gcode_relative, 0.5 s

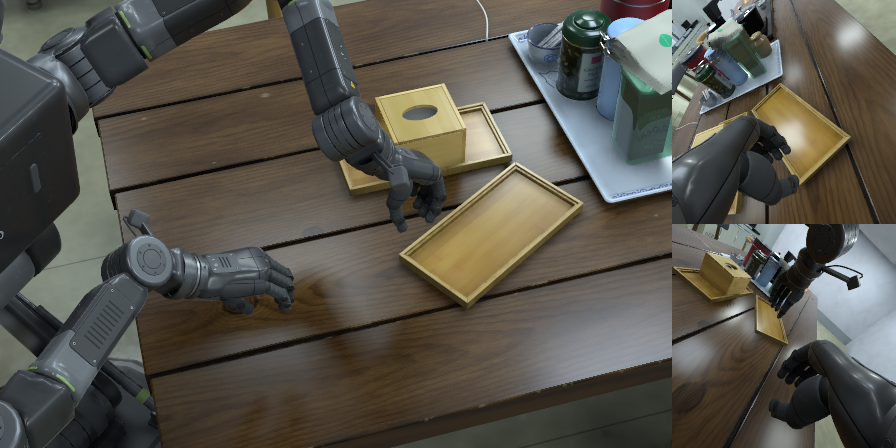R 421 115 868, 16 22 -96, 57 77 28, 29, tips 15 25 124, 21 69 125, 4 69 125, -12 70 122, -27 72 109. L 537 354 863, 5 -11 -99, -47 -88 7, 29, tips 15 -25 124, 21 -70 125, 4 -69 125, -12 -70 122, -27 -72 109. Camera 1062 -646 2077, -38 57 -73, 86 51 -5

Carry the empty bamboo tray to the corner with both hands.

T1 G91 G1 X-1.5 Y10.5 Z-36.3 A2.8 B-2.1 C10.4 S29.6
T1 M100 (thumb) 0.1 -1.0 -0.1
T2 G91 G1 X21.9 Y-5.6 Z-63.1 A-1.2 B-0.8 C11.2 S30.4
